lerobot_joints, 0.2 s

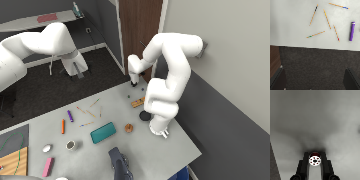R joints -50 15 41 141 -20 29 103, 467 -374 30, 0 0 -100, -100 7 0, 19. L joints 34 11 9 88 -2 80 -138, 462 -23 317, 0 0 -100, 0 100 0, 89. Camera -97 -39 800, 51 -32 -80, -53 -85 0
{"right_j1.pos": -49.5, "right_j2.pos": 14.9, "right_j3.pos": 41.2, "right_j4.pos": 141.1, "right_j5.pos": -20.3, "right_j6.pos": 29.2, "right_j7.pos": 102.9, "right_grip.pos": 21, "left_j1.pos": 33.8, "left_j2.pos": 11.4, "left_j3.pos": 8.5, "left_j4.pos": 88.3, "left_j5.pos": -1.7, "left_j6.pos": 80.4, "left_j7.pos": -137.5, "left_grip.pos": 100}

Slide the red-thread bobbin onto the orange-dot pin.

{"right_j1.pos": -52.9, "right_j2.pos": 8.9, "right_j3.pos": 45.5, "right_j4.pos": 142.4, "right_j5.pos": -12.2, "right_j6.pos": 31.8, "right_j7.pos": 96.9, "right_grip.pos": 0, "left_j1.pos": 33.8, "left_j2.pos": 11.4, "left_j3.pos": 8.5, "left_j4.pos": 88.3, "left_j5.pos": -1.7, "left_j6.pos": 80.4, "left_j7.pos": -137.5, "left_grip.pos": 100}
